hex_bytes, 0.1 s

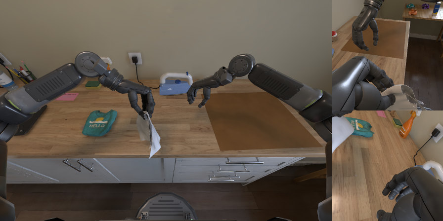R 133 391 397, -12 97 -19, -82 1 57, 28, tips 15 25 124, 21 68 125, 4 68 125, -13 69 122, -28 71 109. L -66 332 279, 27 81 -52, -87 -2 -50, 0, tips 13 -36 124, 23 -51 125, 4 -51 126, -12 -48 122, -28 -49 109. Base. Head 0 48. Camera 1481, 0 74 67, 100 0 0

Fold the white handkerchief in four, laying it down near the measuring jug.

7F879F8037997BC868B4D8008008008008008008008008008008008008008008007D78327E28478047A1FFF800800800800800800800800800800800800800800800800800800800800
